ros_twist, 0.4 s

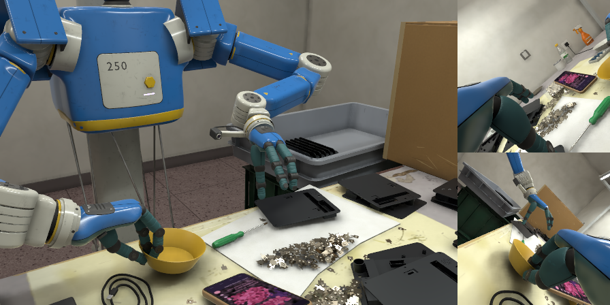R 596 -146 793, 0 45 -89, 0 89 45, 0, tips 15 39 124, 21 50 126, 5 53 125. L 573 120 836, 52 -17 -84, -83 14 -54, 96, tips 16 12 123, 21 -106 124, 4 -106 126. Base. Camera 1134 -313 1155, -81 48 -33, 51 86 0

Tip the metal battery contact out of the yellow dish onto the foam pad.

right_twist: {linear: {x: 0.000, y: 0.000, z: 0.000}, angular: {x: 0.00, y: 0.00, z: 0.00}}
right_gripper: {position: 0.000}
right_thumb: {thumb_x: 0.003, thumb_y: 0.003, thumb_z: -0.002}
right_index: {index_x: -0.001, index_y: 0.006, index_z: 0.003}
right_middle: {middle_x: 0.000, middle_y: 0.000, middle_z: 0.000}
left_twist: {linear: {x: 0.000, y: 0.000, z: 0.000}, angular: {x: 0.00, y: 0.00, z: 0.00}}
left_gripper: {position: 0.096}
left_thumb: {thumb_x: 0.000, thumb_y: 0.000, thumb_z: 0.000}
left_index: {index_x: 0.000, index_y: 0.000, index_z: 0.000}
left_middle: {middle_x: 0.000, middle_y: 0.000, middle_z: 0.000}
cmd_vel: {linear: {x: 0.000, y: 0.000}, angular: {z: 0.000}}
